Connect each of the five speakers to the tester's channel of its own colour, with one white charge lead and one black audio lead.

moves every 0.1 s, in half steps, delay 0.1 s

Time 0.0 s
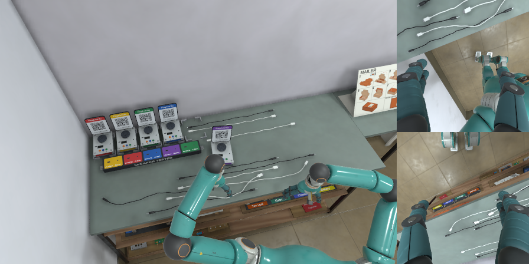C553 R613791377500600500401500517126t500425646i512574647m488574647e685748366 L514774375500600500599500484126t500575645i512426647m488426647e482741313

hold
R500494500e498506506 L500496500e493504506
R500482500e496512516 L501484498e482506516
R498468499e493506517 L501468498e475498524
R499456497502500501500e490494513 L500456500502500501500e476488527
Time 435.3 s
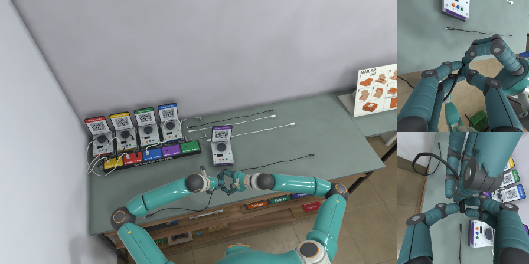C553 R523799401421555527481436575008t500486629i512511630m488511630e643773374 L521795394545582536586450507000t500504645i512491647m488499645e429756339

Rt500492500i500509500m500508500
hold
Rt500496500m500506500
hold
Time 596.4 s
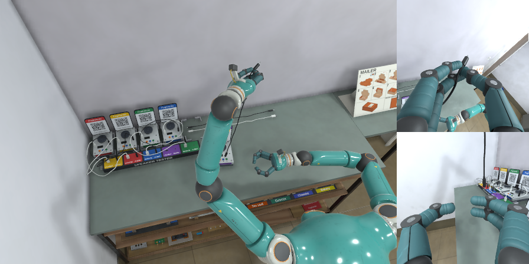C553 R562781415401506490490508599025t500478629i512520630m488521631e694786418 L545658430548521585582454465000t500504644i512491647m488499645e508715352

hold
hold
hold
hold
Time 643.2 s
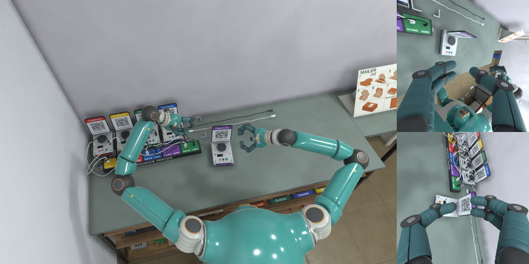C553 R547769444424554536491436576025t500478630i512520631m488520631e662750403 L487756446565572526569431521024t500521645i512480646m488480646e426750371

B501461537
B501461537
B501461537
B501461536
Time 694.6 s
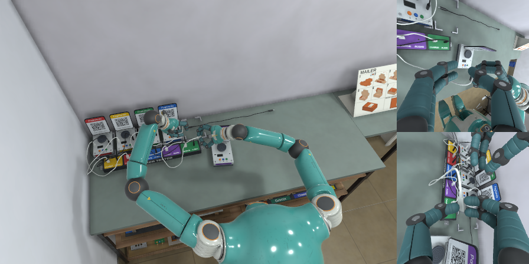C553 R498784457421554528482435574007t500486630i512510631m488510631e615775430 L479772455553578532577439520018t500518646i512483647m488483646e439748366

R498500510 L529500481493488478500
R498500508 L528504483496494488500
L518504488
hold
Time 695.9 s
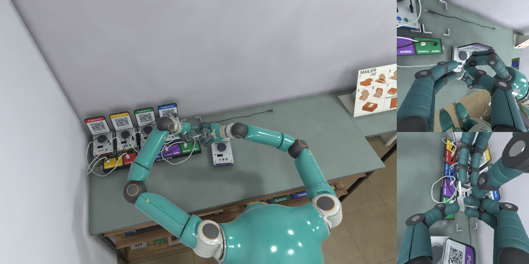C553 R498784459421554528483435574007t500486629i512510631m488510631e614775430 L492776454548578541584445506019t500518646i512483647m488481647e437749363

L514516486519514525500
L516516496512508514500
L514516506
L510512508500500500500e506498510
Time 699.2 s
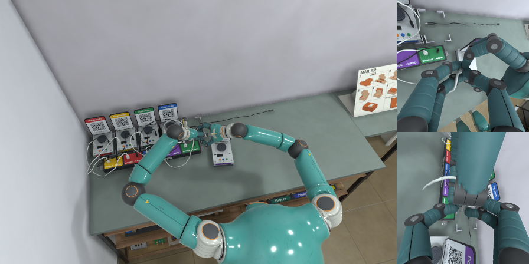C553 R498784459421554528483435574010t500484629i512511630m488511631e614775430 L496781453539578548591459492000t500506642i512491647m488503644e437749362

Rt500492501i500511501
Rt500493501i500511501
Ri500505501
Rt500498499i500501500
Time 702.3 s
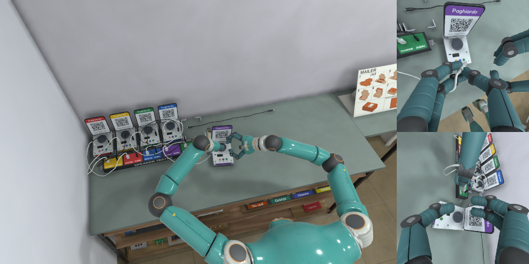C553 R537787444421554529483435574026t500478630i512521630m488520631e651777412 L520789441530584545595476482000t500506642i512491647m488503644e463750351

R589498466 L505532522497520532500
R585494460 L505532522495520532500
R581492454498498500500 L503532522493522532500
R575490452 L505532522493522530500
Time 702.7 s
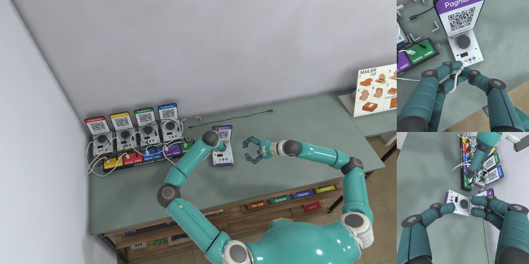C553 R557786436421554529483435574025t500479630i512521630m488521631e671777408 L520797446514591539594499467000t500506642i512491647m488503644e470750360

R559490458 L505534522493522530500
R541492469 L503532520491522530500
R520496485 L503534520489522530500
L503534520489524530500
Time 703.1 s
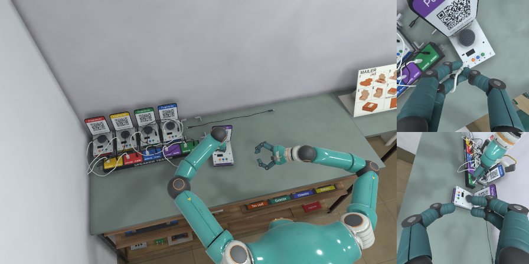C553 R568784427420554528482435574025t500479630i512521630m488521631e685775402 L521804451500595531586516451000t500506642i512491647m488503644e479751369

R498500500 L503534520489524528500
L504536518487522528500
L504536516485522528500
L506536514485522526500
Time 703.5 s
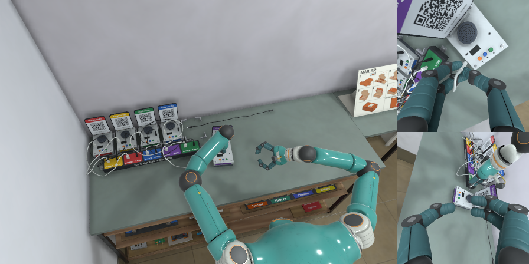C553 R568784427420554528482436574025t500479630i512521630m488521631e686774402 L521812455484596523570528434000t500506642i512491647m488503644e491753377

L504534512490516518500
R500500500 L502532508492510510500
L500520502
L500506500500502502500
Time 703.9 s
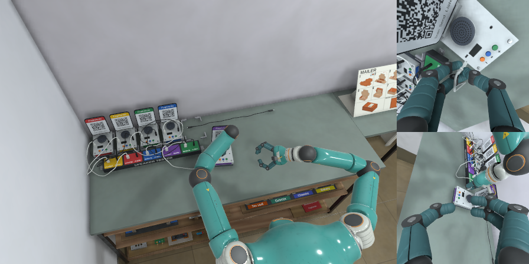C553 R568784427420554528482436574025t500479630i512521630m488521631e686774402 L522819457475595518559529425000t500506642i512491647m488503644e500756381

hold
hold
hold
L500516506502488506500
L500528512504480510500
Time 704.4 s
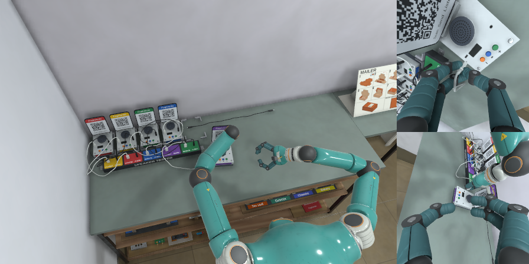C553 R568784427420554528482436574025t500479630i512521630m488521631e686774402 L522819457475595518559530425000t500506642i512491647m488503644e500756381

L502530508502486508500
L500520502
L498514500500498500500
L498508500
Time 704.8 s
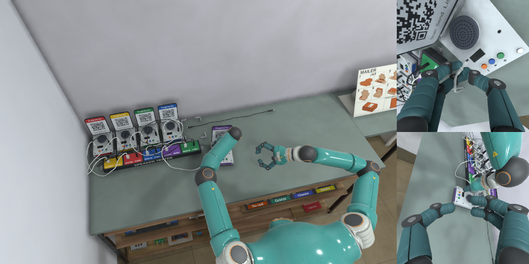C553 R568784427420554528482436574025t500479630i512521630m488521631e686774402 L522825458468593517564534431000t500506642i512491647m488503644e506759383

hold
L502502500
hold
hold
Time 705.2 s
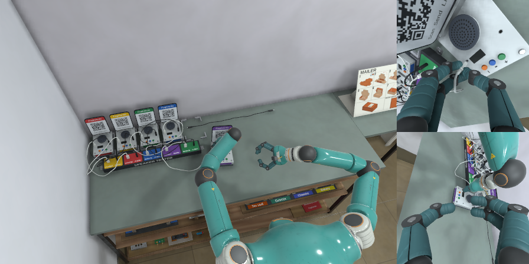C553 R568784427420554528482436574025t500479630i512521630m488521631e686774402 L521826458468593516564534432000t500506642i512491647m488503644e506760384

L498506498
L496510498
L496510498500500502500
L496510498
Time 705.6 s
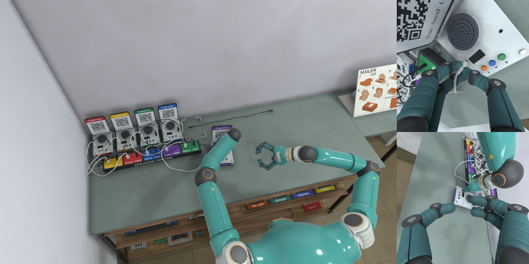C553 R568784427420554528482436574025t500479630i512521630m488521631e686774402 L521827458468593517564534432000t500506642i512491647m488503644e506761383

L498512498
L498516500
hold
hold
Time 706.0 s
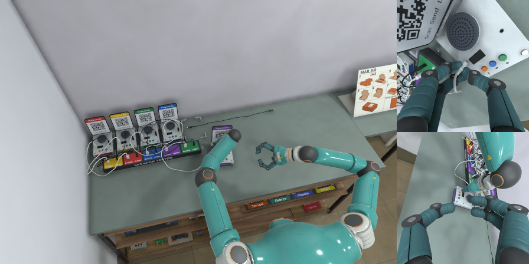C553 R568784427420554528482435574025t500479630i512521630m488521631e686774402 L521828458467593517564535432000t500505642i512491646m488503644e506761383

L496512498
hold
hold
L496516498
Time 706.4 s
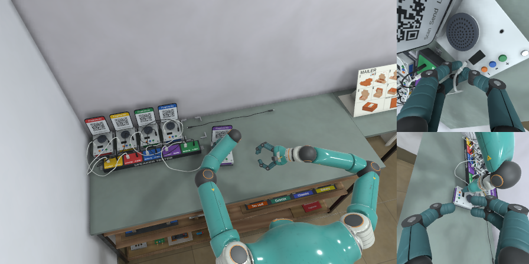C553 R568784427420554528482436574025t500479630i512521630m488521631e686774402 L521828458467593517564535432000t500505642i512491646m488503644e506761383

L496518498
L496522498
L496522496
L494522496498500500500
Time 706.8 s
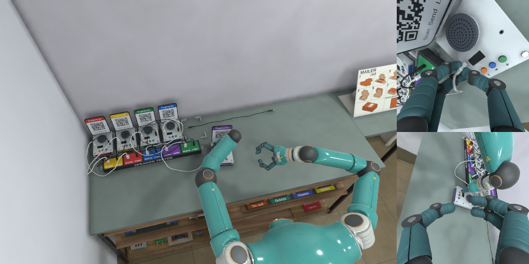C553 R569784427420554528482435574025t500479630i512521630m488521631e686774402 L521829458467593518564535432000t500505641i512491646m488503644e506762383

hold
hold
L496514498
hold
hold
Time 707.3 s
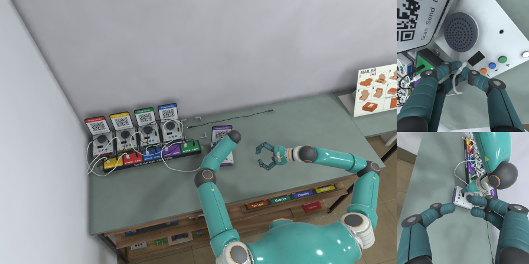C553 R568784427420554528482435574025t500479630i512521630m488521631e686774402 L521830458468593518564535432000t500504641i512490646m488503644e506762383

L496510498
L498504498
L498500500
L498496500
L498496500
L500496500
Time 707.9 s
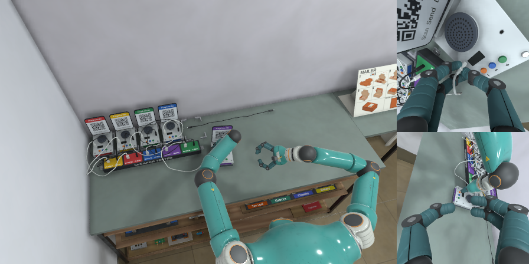C553 R568784427420554528482436574025t500479630i512521630m488521631e686774402 L521829458468593517564535432000t500505641i512491646m488503644e506762383

hold
hold
hold
L500504500
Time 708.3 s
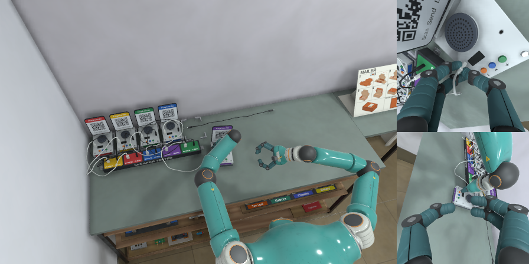C553 R568784427420554528482435574025t500479630i512521630m488521631e686774402 L521829458467593517564535432000t500505642i512491646m488503643e506761383

L500508500t500479487
L502508500t500487493i500516492m500507495
Lt500503501i500501498m500490501
L500506500t500515504i500491500m500480503
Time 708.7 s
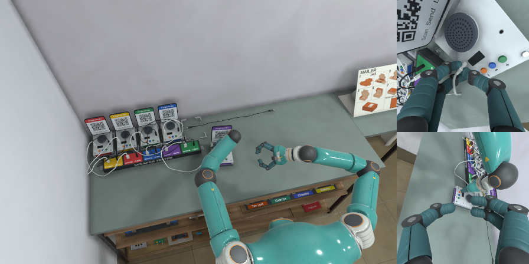C553 R568784427420554528482435574025t500479630i512521630m488521631e686774402 L521829458467593517564535432000t500505642i512491646m488503644e506762383

Lt500517504i500489500m500478503
Lt500518504i500489501m500478503
Lt500507501i500494500m500488501
Li500499500m500496500
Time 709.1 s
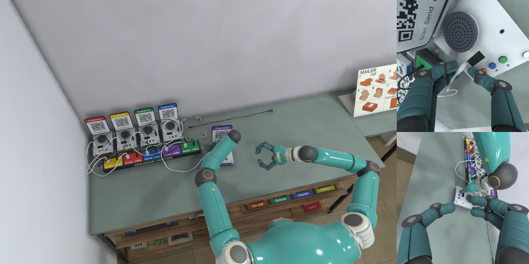C553 R568784427420554528482436574025t500479630i512521630m488521631e686774402 L521830458467593517564535432020t500520645i512481646m488483646e506762383

Lm500501500
Lm500502500
hold
Lm500501500
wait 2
Lt500501501
R500498500 L500492500
R500496500 L502476500
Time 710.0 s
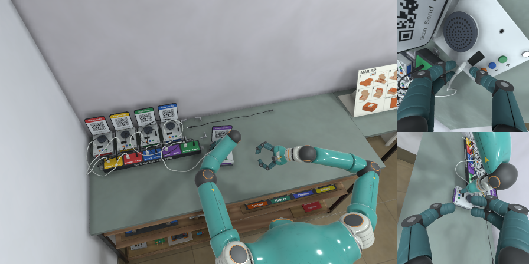C553 R568784427420554528482436574025t500479630i512521630m488521631e686774402 L521829458468593517564535432024t500522646i512480646m488480647e506762383

R500494500 L506460504
R502494500 L512452508t500499500
R502492500 L520452513
R500492500 L530456517
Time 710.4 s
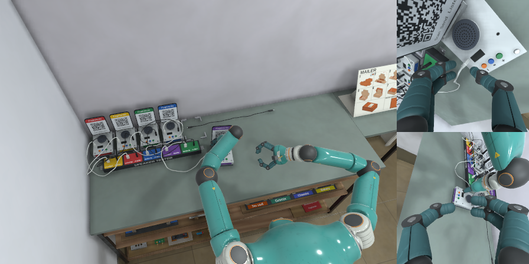C553 R569783427420554528482436574025t500479630i512521630m488521631e686774402 L523821459468593517564535432024t500522646i512480646m488480647e507758384

R500492500 L530452517
R500492500 L526442513
R500490500 L514440504502496494500
R500490500 L500446496508486484500
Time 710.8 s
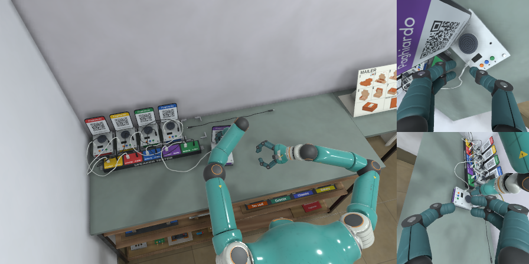C553 R569781427420554528482436574025t500479630i512521630m488521631e685773402 L529809462468593517564534432024t500521646i512480646m488480647e515753385

R500492502500502498500 L488452492513480478500
R500492502 L484458488511478474500
R500492500 L486460486511478472500
R500492500 L486462486509478472500
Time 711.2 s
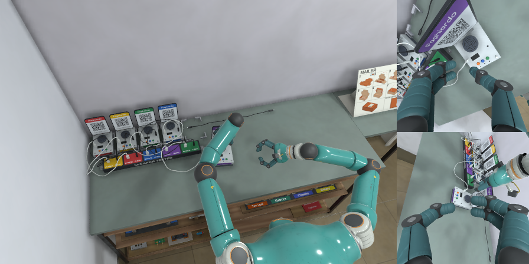C553 R569779427421555528482436574025t500479630i512521630m488521631e685771403 L527799460482596521579527445024t500521646i512480646m488480647e506748383

R500492500 L484462484507476472500
R500492500 L482462484507476472500
R500492500 L482464482507478472500
R500492500 L482464482505478472500
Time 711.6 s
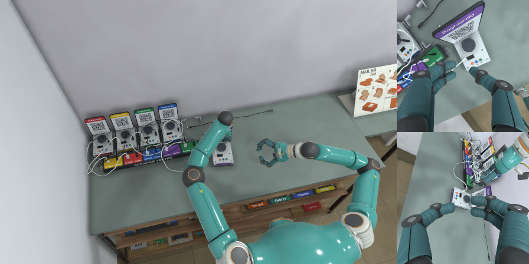C553 R569777427421554528482436574025t500479630i512521630m488521631e685770403 L524790457498597525592512462024t500521646i512480646m488480647e494745377

R500492500 L482464482503478472500
R500492500 L482466482501478472500
R500492500 L481466479501478472500
R500492500 L481466479501478470500
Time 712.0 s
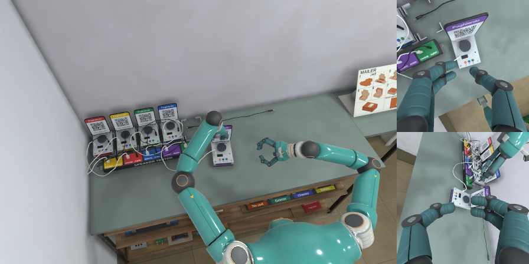C553 R569775427421554528482436575025t500479630i512521630m488521631e684769403 L520781452516595528597490480024t500521646i512480646m488480647e482744369

R500490500 L481466479499478470500
R500490500 L481468479497478472500
R500492500 L481468477497478472500
R500492500 L481468477495480470500
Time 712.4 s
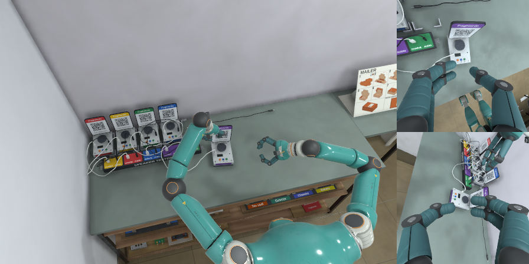C553 R569773427421554528482436575025t500479630i512521630m488521631e684768404 L517774448529591531596471495024t500521646i512480646m488480647e476744364

R500492500 L479468477493480470500
R500492500 L479470477493480470500
R500492500 L481470477493482470500
R500492500 L481468477491482470500
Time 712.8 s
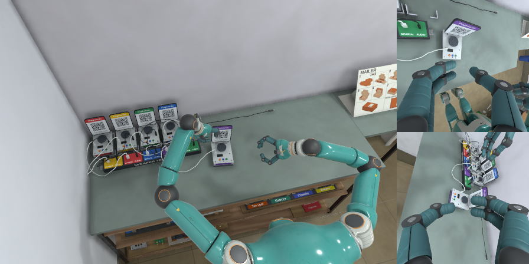C553 R569771427421554528482436575025t500479630i512521630m488521631e684767404 L512766442547582532584447513024t500521646i512480646m488480647e468745356

R500492500 L479470477489482470500
R500490500 L479470477489482470500
R500492500 L479472477491486476500e481498469
R500494500 L481472477494492486500e487490478
